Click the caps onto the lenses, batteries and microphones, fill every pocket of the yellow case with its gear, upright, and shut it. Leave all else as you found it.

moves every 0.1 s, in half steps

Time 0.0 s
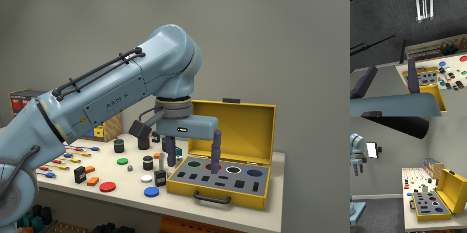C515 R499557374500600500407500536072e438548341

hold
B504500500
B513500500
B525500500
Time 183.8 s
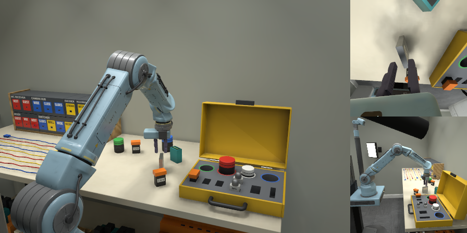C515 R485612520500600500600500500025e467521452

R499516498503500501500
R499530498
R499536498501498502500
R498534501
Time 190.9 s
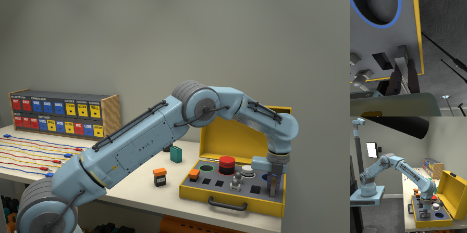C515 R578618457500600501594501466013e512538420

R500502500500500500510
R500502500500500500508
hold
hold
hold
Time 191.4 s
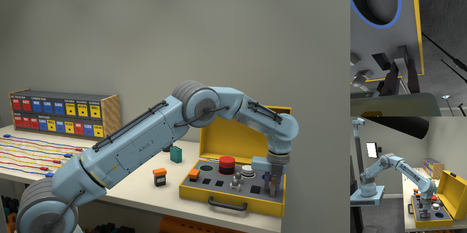C515 R578618457500600501594501466021e512538420

R504498498
R504484498
R502464499
R491446504
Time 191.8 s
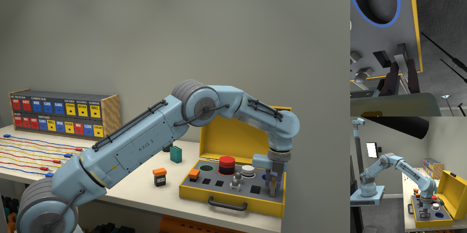C515 R579615457500600501594501466021e511537419

R475438514
R447446529504500498508e462446498
R417468545507500497500e448434498
R399486554510502498514e442434503
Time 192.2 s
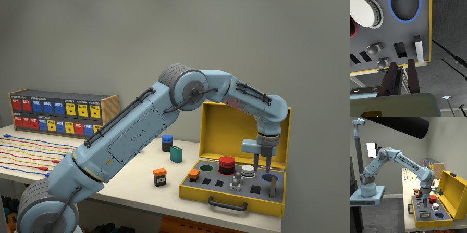C515 R568604463501600504594500466029e503526419

R392494557510502498500e440440508
R390498558507500497506e441448510
R390500558507500497500
R393500559510500498506
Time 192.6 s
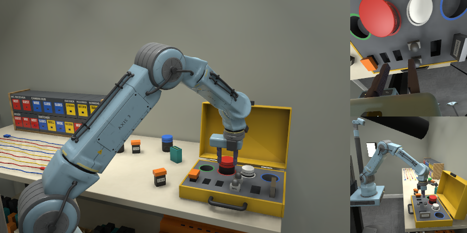C515 R544604475504599510594500465041e490514421

R394498556510500498500
R392498557510500498506
R389498561510502498500e446474516
R395498563507502497506e449482519
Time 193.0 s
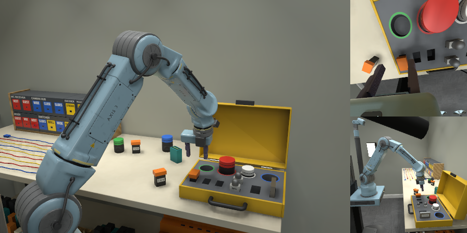C515 R520603488506598517594501465053e477508425

R398500570509500496500
R406500582510500498506
R419498591512500497500
R437498602511500495500
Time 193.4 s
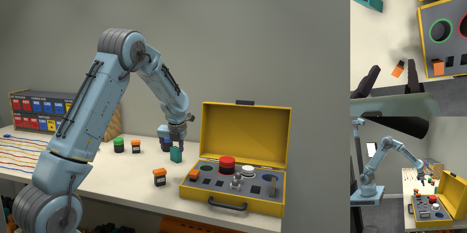C515 R500603505509597524593501464065e467507433

R451498613511500495500e452526573
R468500621514500496500e444538584
R485498624513500494500e449550585
R499498626513500494500e457562587
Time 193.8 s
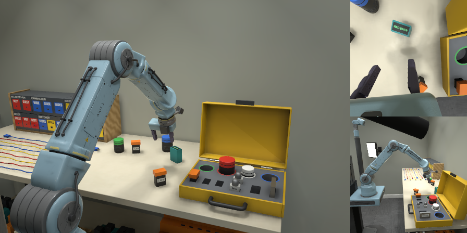C515 R492603530512594532593501464065e456515450

R504498626513500494500e462572584
R507498623513500494500e476580577
R506498616511498495500
R509502608511498495500
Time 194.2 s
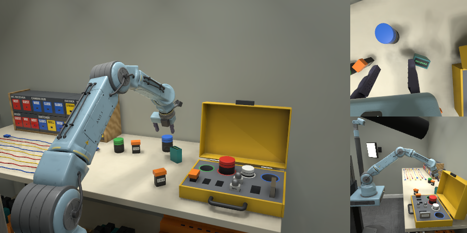C515 R493602557515590540593501464065e451532467

R507512596511500495500
R508522583511500495500
R506530555507500497500
R506536528505500497500
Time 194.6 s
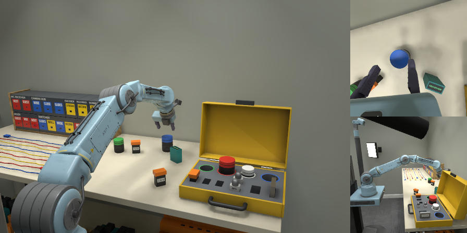C515 R493607574517587546593501463065e453550477

R506524508
hold
hold
hold
hold
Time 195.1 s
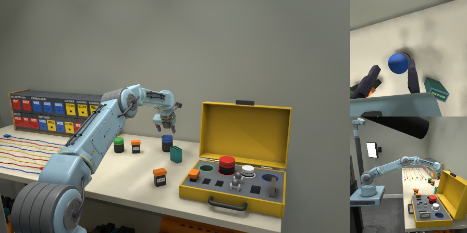C515 R494610576518586547593500463065e454552477

hold
hold
R501512502
R501524502
R502530499
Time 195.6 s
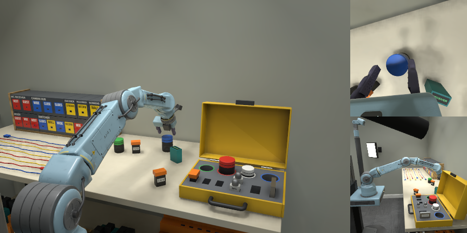C515 R494613576518586547593500463065e454554478

R500528500
R500526500
R498526501
R496522502
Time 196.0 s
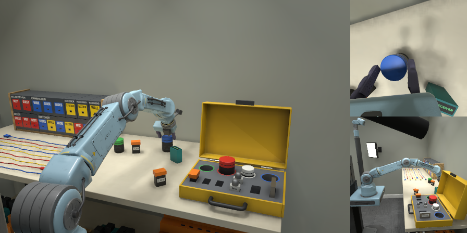C515 R494618576518586547593500463065e454556478

R495520503
R496512502
hold
hold
R500500500500500500460
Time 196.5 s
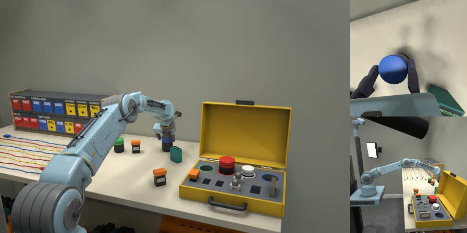C515 R493621576518586547593500463065e454557479

R500500500500500500460
R500498500500500500460
R500498500500500500460
R500498500500500500490
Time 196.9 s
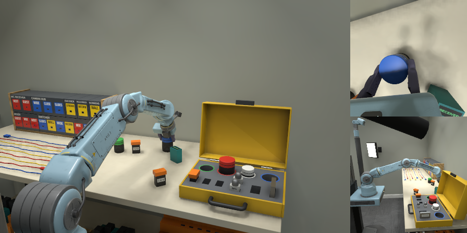C515 R493621576518586547593500463053e454557479

R500498500500500500490
R500500500500500500490
hold
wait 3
R500474500
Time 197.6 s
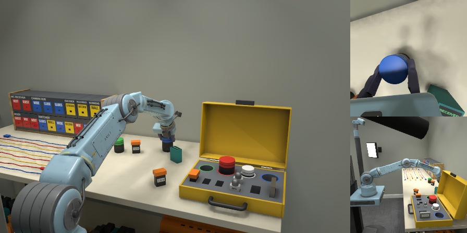C515 R493620576518586547593500463053e454557479

R500446500
R501422497
R502414495
R504410489
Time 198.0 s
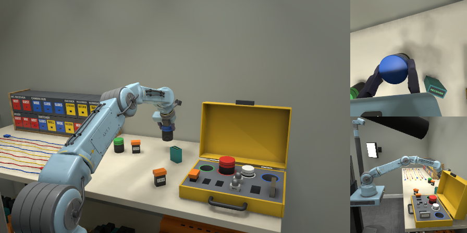C515 R493604575518586547593500464053e453552477

R505410482
R512414468
R518420449
R526444428
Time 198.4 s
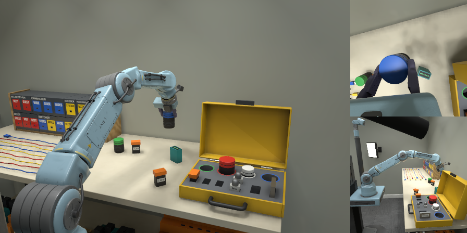C515 R496586567518586547593500464053e453538471

R528470414501502502500e507408435
R533486401
R538494387
R543502385
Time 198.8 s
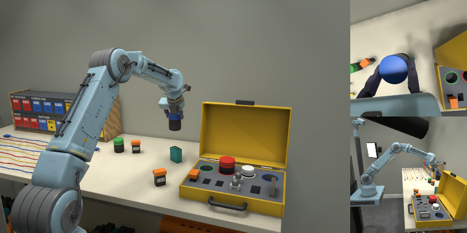C515 R504584544518586548593500463053e454519455

R551506388
R562506392
R572504398
R580504407
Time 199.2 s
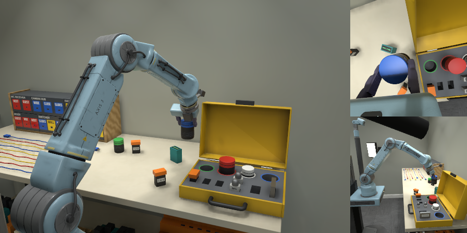C515 R518585522518586547593500463053e461509441

R588504415
R598504421
R602502430
R607502437499500503500e570520470
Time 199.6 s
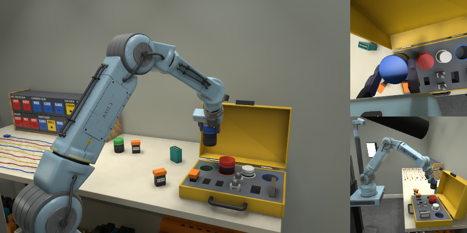C515 R539586505518586547593501463053e473509432

R607502441e571526473
R610502442
R609504445
R609504445
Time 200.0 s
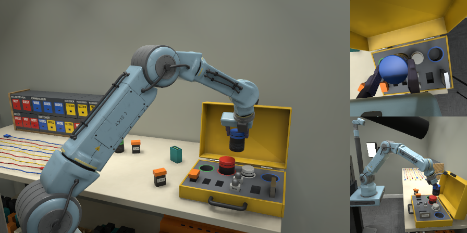C515 R563587493517587547593501463053e488516427

R611506444
R601518446
R587536455
R564552468
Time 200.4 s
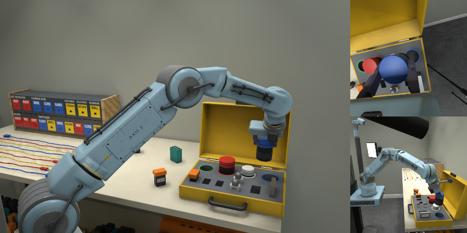C515 R584592482518587547593501463053e503528424

R539564480
R519564489
R506556495
R502536499
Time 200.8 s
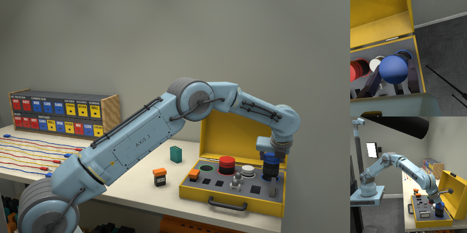C515 R588605480518586547593501463053e509536423

R500514500
hold
hold
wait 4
R499502503
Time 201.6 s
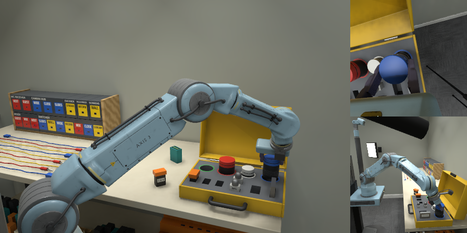C515 R588606481518586547593501463053e509537423

R501506506
R501510506
R502510504
R501510502e505506496
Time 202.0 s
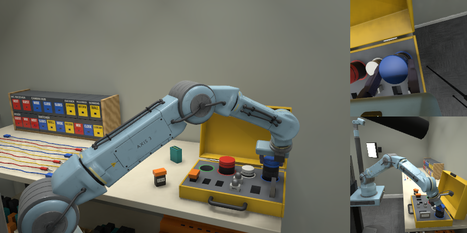C515 R589608482518586547593501463053e510538424

R501510502e505504496
R500510500e500502496
R500510500
R500510500500500500500
